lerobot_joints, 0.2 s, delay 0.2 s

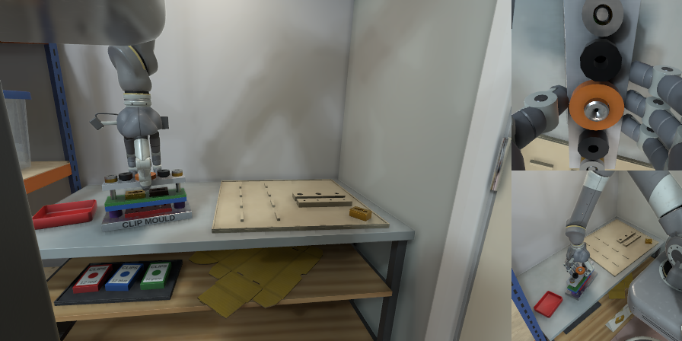R joints 16 52 24 114 -58 27 26, 531 37 115, 1 1 -100, 97 25 1, 49, tips 0 -37 175, 30 35 178, 0 35 178, -30 35 177. Torso joints 995. Camera -124 -149 292, 96 -14 -25, -15 -99 1
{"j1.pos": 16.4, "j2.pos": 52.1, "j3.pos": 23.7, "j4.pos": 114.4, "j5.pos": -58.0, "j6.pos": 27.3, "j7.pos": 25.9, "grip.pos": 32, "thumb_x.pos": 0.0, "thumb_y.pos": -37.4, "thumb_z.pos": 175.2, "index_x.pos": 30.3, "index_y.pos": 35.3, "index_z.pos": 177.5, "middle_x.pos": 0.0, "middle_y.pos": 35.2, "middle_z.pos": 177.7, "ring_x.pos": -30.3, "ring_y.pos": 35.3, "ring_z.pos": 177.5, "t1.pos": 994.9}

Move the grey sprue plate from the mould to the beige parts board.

{"j1.pos": 19.1, "j2.pos": 48.4, "j3.pos": 26.9, "j4.pos": 115.9, "j5.pos": -56.2, "j6.pos": 30.6, "j7.pos": 22.5, "grip.pos": 23, "thumb_x.pos": 0.0, "thumb_y.pos": -8.4, "thumb_z.pos": 166.1, "index_x.pos": 30.3, "index_y.pos": 18.5, "index_z.pos": 173.6, "middle_x.pos": 0.0, "middle_y.pos": 18.4, "middle_z.pos": 173.8, "ring_x.pos": -30.3, "ring_y.pos": 19.4, "ring_z.pos": 173.5, "t1.pos": 995.9}
